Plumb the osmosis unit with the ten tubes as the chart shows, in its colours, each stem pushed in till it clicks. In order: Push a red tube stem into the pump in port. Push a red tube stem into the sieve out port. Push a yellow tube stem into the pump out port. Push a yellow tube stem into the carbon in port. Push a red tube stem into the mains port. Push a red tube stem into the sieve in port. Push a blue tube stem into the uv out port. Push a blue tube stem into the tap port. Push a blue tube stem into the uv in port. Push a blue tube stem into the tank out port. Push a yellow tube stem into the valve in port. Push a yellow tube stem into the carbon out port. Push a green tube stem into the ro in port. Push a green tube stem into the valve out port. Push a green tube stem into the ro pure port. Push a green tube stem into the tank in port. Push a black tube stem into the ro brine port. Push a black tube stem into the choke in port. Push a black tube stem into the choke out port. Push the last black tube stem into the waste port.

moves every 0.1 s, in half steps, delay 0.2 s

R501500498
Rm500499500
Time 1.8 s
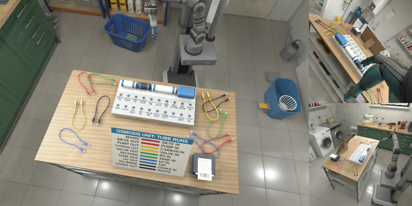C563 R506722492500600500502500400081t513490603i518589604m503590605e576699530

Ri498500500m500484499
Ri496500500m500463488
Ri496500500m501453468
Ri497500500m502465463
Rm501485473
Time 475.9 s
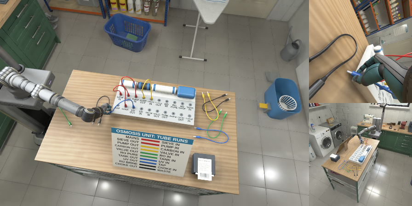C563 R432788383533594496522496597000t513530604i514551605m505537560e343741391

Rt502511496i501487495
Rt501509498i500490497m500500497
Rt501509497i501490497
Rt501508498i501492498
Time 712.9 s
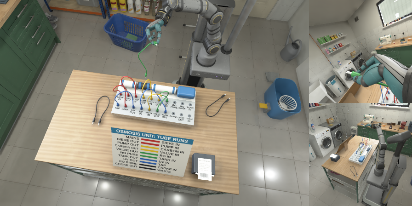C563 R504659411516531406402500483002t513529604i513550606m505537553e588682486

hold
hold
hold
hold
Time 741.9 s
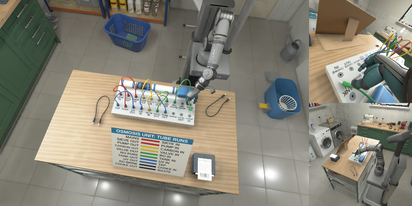C563 R564766388510593465403501474017t512519605i513560605m506536562e602681478

hold
hold
hold
hold
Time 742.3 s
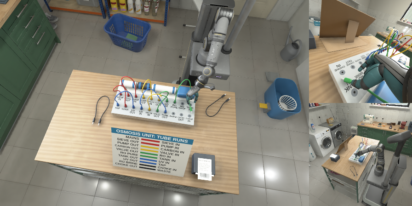C563 R565767390511591461404500473017t512519605i513560605m506536562e602680480

R499520487496492499500
R500540477494484498500
R503558474497484497500
R504556480
R503546488
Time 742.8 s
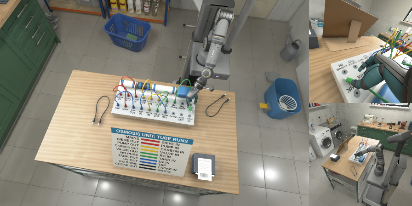C563 R565772387514590459406500466017t512519605i513560605m506536562e602681474

R501534496
R498524501
R496516505
R497508503
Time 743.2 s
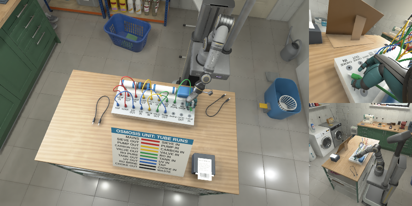C563 R566779385515590460406501465017t512519605i513560605m506536562e601683468

hold
hold
hold
Rt501506500i500495500
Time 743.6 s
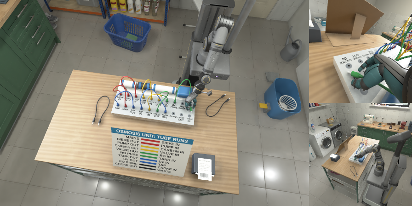C563 R565780386515590460406500465017t512519605i513560605m506536562e601683468

R498498499499500502500
Rt500506500i500495500
Rt500505500i500494500
Rt500505500i500495500
Rt500505500i500494500
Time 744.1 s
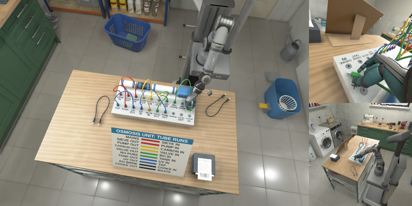C563 R565780386515590459406500465007t513525605i513554606m506536562e601683468

Rt500505500i501494500
Rt500505498i501494498
Rt501513495i502486495m500500498
Rt502521490i504480490m500500497
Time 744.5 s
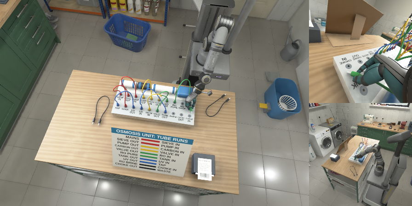C563 R565780386514590459406500465003t513528605i513551606m506536562e601683468

Rt502523490i504479490
Ri504478490m500500497
Rm500500497
Rt503522491
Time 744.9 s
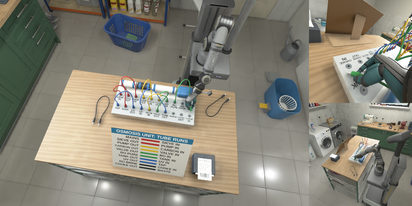C563 R565780386514590459406500465001t513530604i514549605m506536559e601683468

Rm500500497
hold
R498492499510500503500
R498484501521500508500m500500498
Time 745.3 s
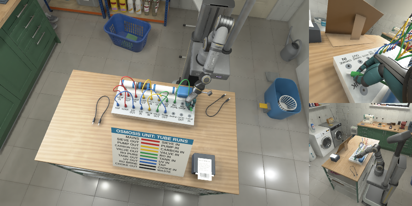C563 R565780386514590459406500465001t512530604i514550606m506536556e601683468

R499474502535500514500
R502470507545500517500
R506472508555502518500t504521491m500501499
R506476508558502516500
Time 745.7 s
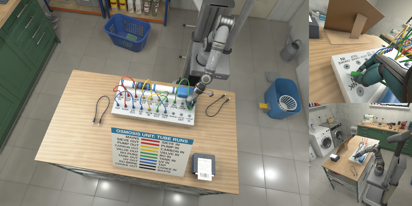C563 R565777387508597475406499466001t512530604i514550606m506536554e602683469

R507482506559502519500
R507488506559500519500
R507492506559500519500
R507494506559502519500
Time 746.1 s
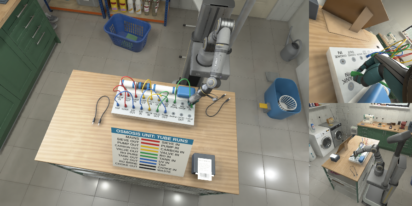C563 R566773389496599510406500466001t513530604i514550606m506537553e602686463

R505494505559502521500
R505498505557502520500
R507502506551500519500
R504506507543500516500
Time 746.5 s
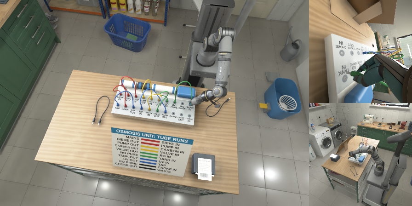C563 R567772392485588544406501467001t513530604i514550606m506537553e604692451

R502510507534500512500
R501512504526500510500
hold
R500504500507500504500
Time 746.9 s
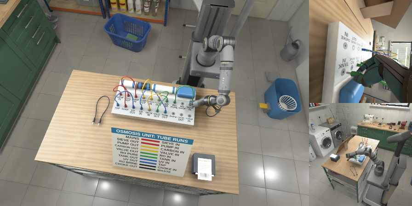C563 R567773393479574563405501467001t513530604i514550606m506537553e605699444

Rt504521491
hold
hold
hold
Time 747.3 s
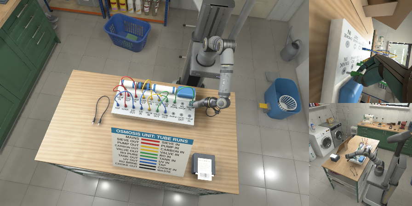C563 R567773394477572566405500468001t514530604i514550606m506537553e606701442

hold
R498500499
R496504499
R496508499
R496508499
R496506499
R496506499
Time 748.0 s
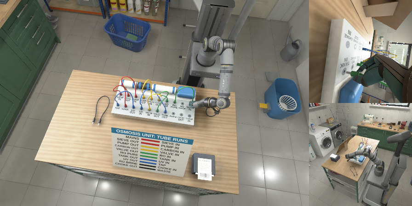C563 R567774393477572566405500467001t514530604i514550606m506537553e606701442

R498506501
R498506501
R498506501
hold
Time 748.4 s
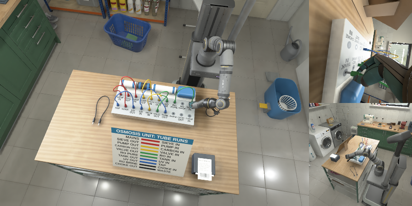C563 R567776393477572566405500468001t514530604i514550606m506537553e605702442

R498504501
R498504501
R500506500t504521491i503477489
hold
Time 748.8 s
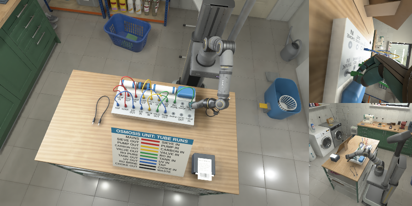C563 R566776393477572566405500468001t514530604i514550606m506537553e605702441

hold
hold
R498500501
hold
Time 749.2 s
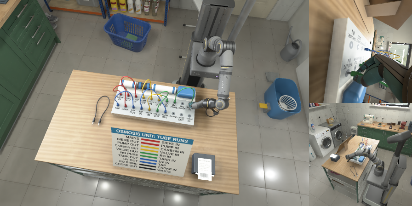C563 R567777393477572566405500467001t514530604i514550605m506537553e606702441

hold
hold
R498500499
R498500499498500499500t505524490i504475488
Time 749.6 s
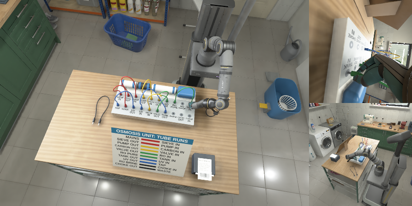C563 R567777394477572566405500467001t514530604i514550605m506537553e605702441

R499500504491500495500t505527488i505473486
R500502508481500493500t505527487i505473485
R500504508481500493500
R498506506
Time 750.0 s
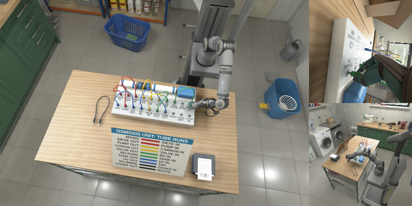C563 R567777394479575562405501467001t514530604i513549605m506537553e605700443

R498510501
R498514501
R498516499
R499516498
